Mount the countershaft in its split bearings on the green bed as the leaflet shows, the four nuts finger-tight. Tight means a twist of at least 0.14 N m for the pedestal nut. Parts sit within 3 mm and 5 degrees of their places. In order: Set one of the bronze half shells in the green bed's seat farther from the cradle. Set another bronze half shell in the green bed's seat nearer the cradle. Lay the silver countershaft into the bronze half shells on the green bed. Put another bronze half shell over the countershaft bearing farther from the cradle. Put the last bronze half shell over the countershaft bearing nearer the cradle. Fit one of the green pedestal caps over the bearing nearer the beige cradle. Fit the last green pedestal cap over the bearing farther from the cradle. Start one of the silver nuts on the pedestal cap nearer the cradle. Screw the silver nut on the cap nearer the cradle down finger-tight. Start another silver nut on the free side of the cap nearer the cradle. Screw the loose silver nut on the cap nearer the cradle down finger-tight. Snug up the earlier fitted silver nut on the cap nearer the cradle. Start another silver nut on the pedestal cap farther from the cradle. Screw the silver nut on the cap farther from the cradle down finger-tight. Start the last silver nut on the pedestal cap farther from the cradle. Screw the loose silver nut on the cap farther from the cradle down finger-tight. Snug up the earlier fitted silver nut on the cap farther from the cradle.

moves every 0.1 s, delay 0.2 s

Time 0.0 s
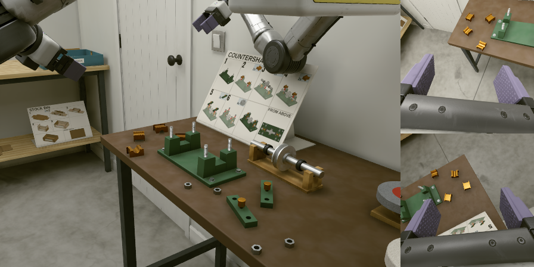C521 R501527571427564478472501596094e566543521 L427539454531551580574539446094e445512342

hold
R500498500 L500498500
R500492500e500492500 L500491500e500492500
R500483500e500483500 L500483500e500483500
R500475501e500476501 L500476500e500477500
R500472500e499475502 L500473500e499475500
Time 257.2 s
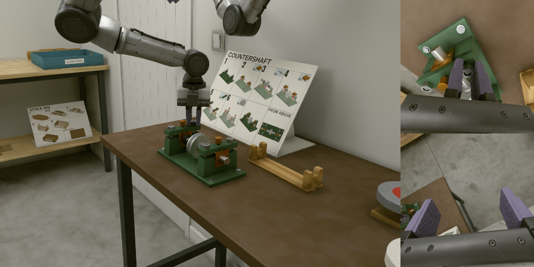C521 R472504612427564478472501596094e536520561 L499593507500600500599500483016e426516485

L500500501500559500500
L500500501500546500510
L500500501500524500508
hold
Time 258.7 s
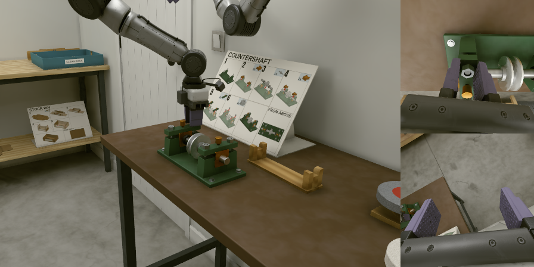C521 R472504611427564478472501596094e536520561 L498593507500600500544500410024e430502504

L500500500500441500500
L500500500500441500500
L500501499500442500500
L500501500500442500500
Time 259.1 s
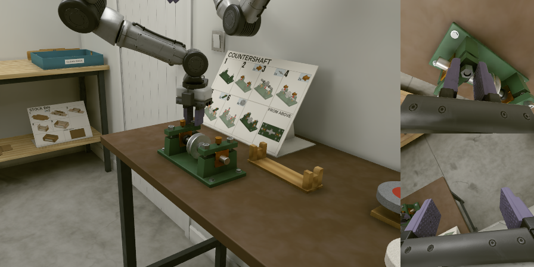C521 R472504612427564478472501596094e536520561 L499593507500600500593500463024e427511491

L500500500500442500500
L500500500500442500500
L500500500500442500500
L500500500500441501500
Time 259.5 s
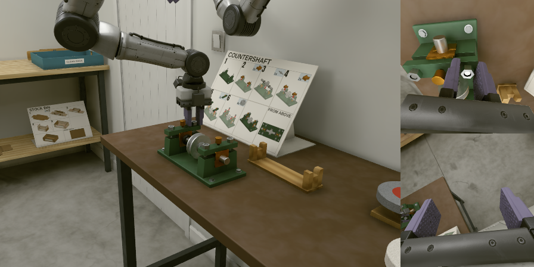C521 R472504611427564478472501596094e536520561 L498593507500600500590500544024e427521476

L500500500500441501500
L501500500501442500500
L500500500501442500500
L500500500500442500500
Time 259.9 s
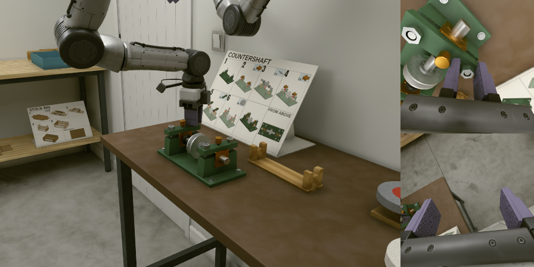C521 R472504611427564478472501596094e536520561 L498593507500600499527501596024e433529462

L500501500500442500500
L501501500500442500500
L500500500500441501500
L501500500500442501500
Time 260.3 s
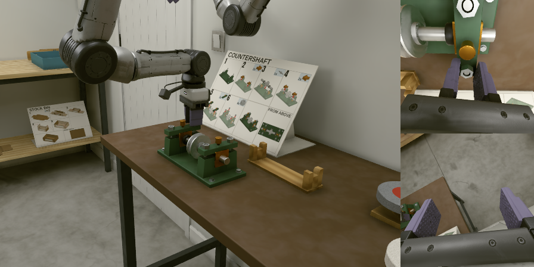C521 R472504612427564478472501596094e536520561 L498593507501600500447500585024e442535449

L500500500500442500500
L500500500501442500500
L500500500500441500500
L501500500500442500500
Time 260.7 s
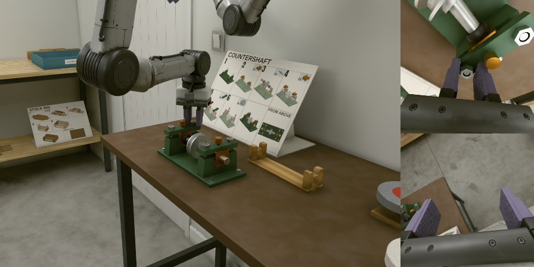C521 R472504611427564478472501596094e536520561 L498593507500600500401501517024e456540438

L501500500500442501500
L500500500500442501500e546498486
L501500500500442500500
L500499501501442501500
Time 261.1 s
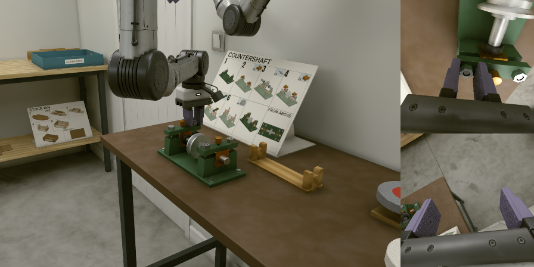C521 R472504611427564478472501596094e536520561 L498593507500600500422500438024e475541429

L501499501500442501500e550490495
L500500501500442500500
L499500500500446500500
L501500500500465501500
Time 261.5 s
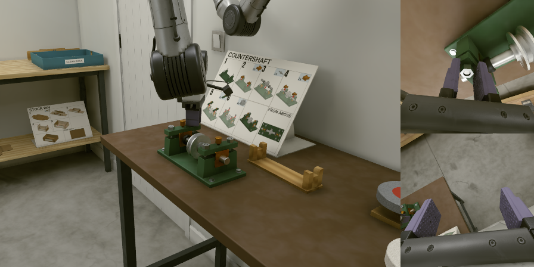C521 R472504611427564478472501596094e536520561 L499593507500600500494500400024e495538426

L501499500500486501500
hold
L500500500501500500476
hold
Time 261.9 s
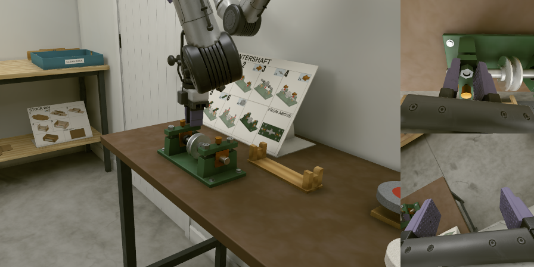C521 R472504611427564478472501596094e536520561 L499593507500600500545500411024e509534427

L500500500500501500500
hold
hold
hold
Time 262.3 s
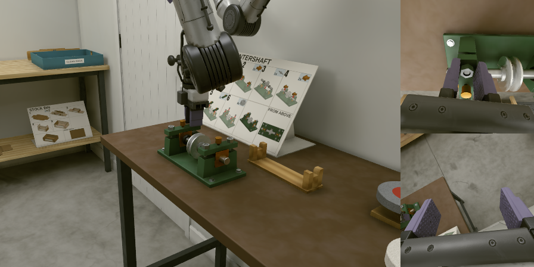C521 R472504611427564478472501596094e536520561 L498593507500600500544500410024e509534427

hold
hold
L500500500500503500500
L500500501500522500500e477508497
L500500501500543500500
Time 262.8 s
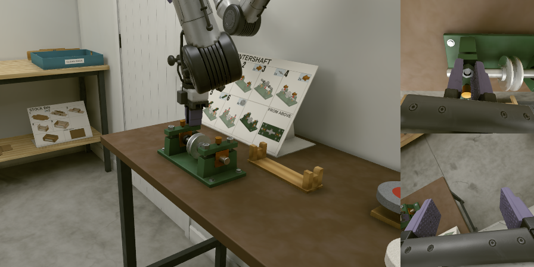C521 R472504612427564478472501596094e536520561 L498593507500600500544500410016e509534427

L500500501500555500500
L501500500500557500500e449511502
L501500500500557500500
L501500500500557500500
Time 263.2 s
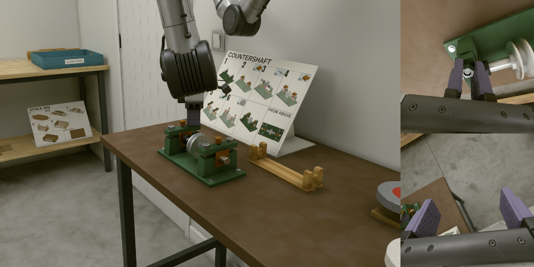C521 R472504611427564478472501596094e536520561 L498593507500600500496500400016e496538426

L501500500500556500500
L500500500500556500500e453501515
L500500499500556500500
L500500499500557500500
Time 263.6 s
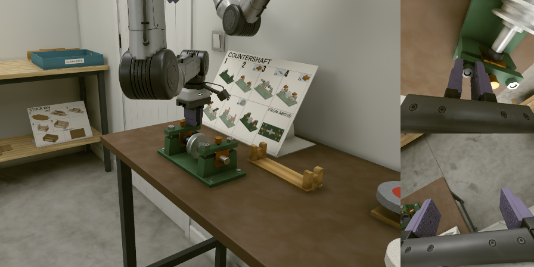C521 R472504612427564478472501596094e536520561 L498593508500600500425500434016e476541429

L500500499499556500500
L500500499499556500500
L499500499500556500500
L499500499500556500500
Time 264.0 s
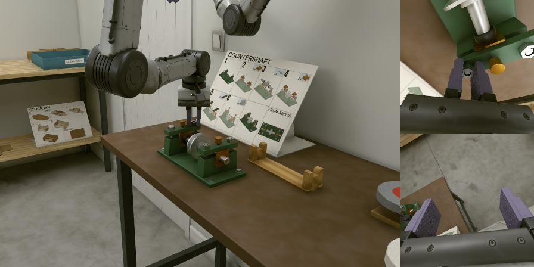C521 R472504612427564478472501596094e536520561 L499593508500600500400500509016e458540437

L499500499500556500500
L499500499500556501500e470488531
L499500499500557501500
L499500500500557501500
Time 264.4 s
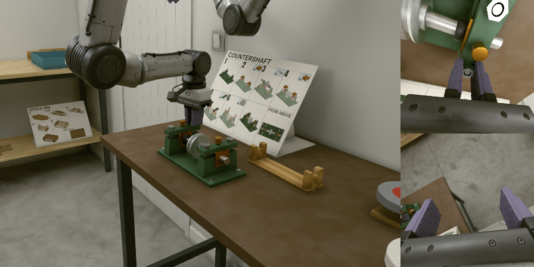C521 R472504612427564478472501596094e536520561 L499593507501600500438500578016e445536447

L498500500500556500500
L498500500500556500500
L498500500500556501500
L499500501500557501500
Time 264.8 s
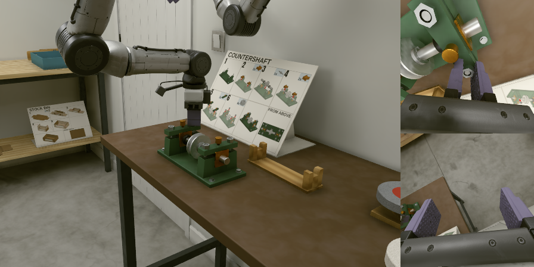C521 R472504612427564478472501596094e536520561 L499593507500600500514500599016e434531459

L499500501500557501500
L499500501500553500500
L499500501500535500500
hold
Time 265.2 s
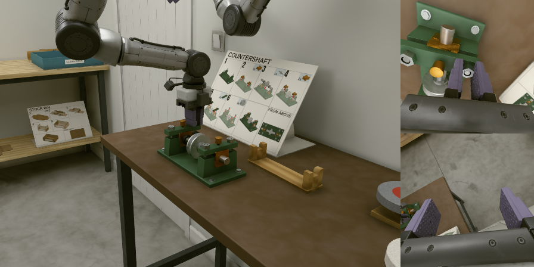C521 R472504611427564478472501596094e536520561 L499593507500600499581500559016e428523473

hold
hold
L499500500501501500510
L499500500501501500508
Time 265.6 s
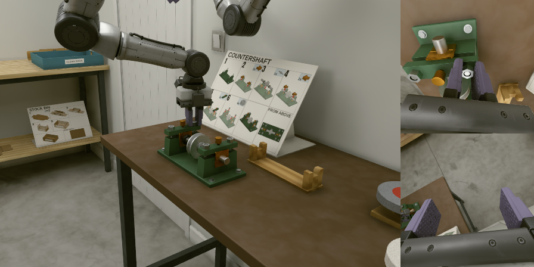C521 R472504612427564478472501596094e536520561 L499593507500600499595500532017e427520478

hold
hold
hold
hold
